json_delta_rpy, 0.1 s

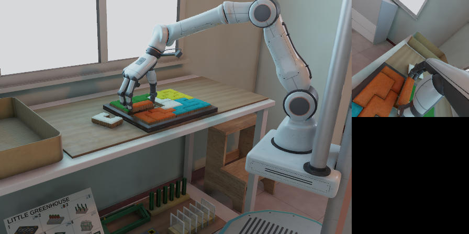R 642 220 78, 0 0 -100, 29 96 0, 98, tips 22 4 177, 34 123 178, 9 124 178, -14 61 79, -31 59 72. Base. Camera -189 1336 570, 47 -80 -37, -85 -52 4

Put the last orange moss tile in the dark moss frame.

{"arm": {"position": {"x": 0.0, "y": 0.3, "z": -3.1}, "rotation": {"roll": 0.0, "pitch": 0.1, "yaw": -0.5}, "grip": 0.61}}
